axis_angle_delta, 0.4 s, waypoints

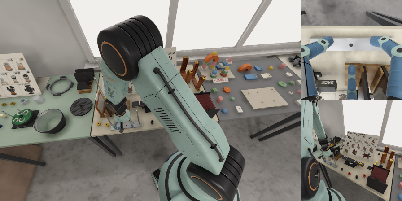R 389 173 50, 0 0 -100, 76 65 0, 79, tips 0 -47 147, 41 24 147, -41 24 147. Base. Camera 33 178 771, 50 -26 -83, -46 -89 0

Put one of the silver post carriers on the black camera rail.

position: -0.2 -0.1 -3.7; rotation: 0.41 -0.91 0.04 0.3; gripper: 7.9; thumb: 0.0 -0.1 0.0; index: 0.0 0.0 0.0; middle: 0.0 0.0 0.0
base: 0.0 0.0 0.0
